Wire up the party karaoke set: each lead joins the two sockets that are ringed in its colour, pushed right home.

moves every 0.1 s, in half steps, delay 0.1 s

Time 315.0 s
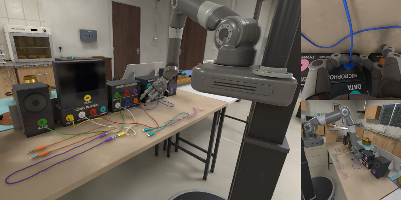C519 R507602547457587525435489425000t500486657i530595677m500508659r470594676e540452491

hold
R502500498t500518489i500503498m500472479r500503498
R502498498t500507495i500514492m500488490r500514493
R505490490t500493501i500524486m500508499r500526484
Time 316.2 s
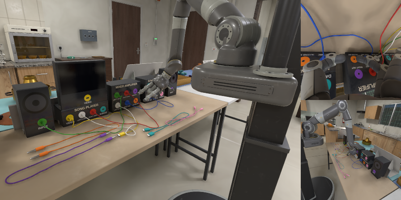C519 R502590520448585508451478416028t500473658i530625657m500524660r470624658e543438483

R454480404488476507500
R452484405488476505500
R451484407488478505500
R449486409490478503500
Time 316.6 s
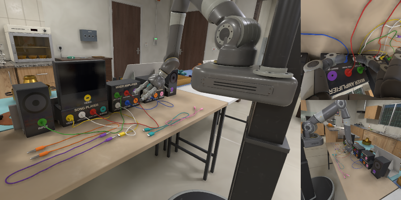C519 R492586498444583492467469411027t500474658i530625657m500524660r470624658e540434478

R449488411492478502500
R445488409492478502500
R443490411492478502500
R443492411494478502500
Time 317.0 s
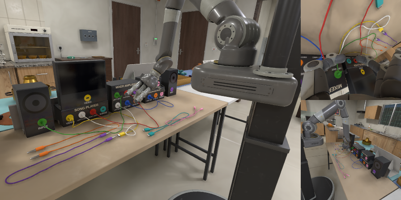C519 R480583478445581477483463409027t500474658i530625657m500524660r470624658e534432473

R441492411498478500500
R439494413500478500500
R437496413500478500500
R437498413500478500500
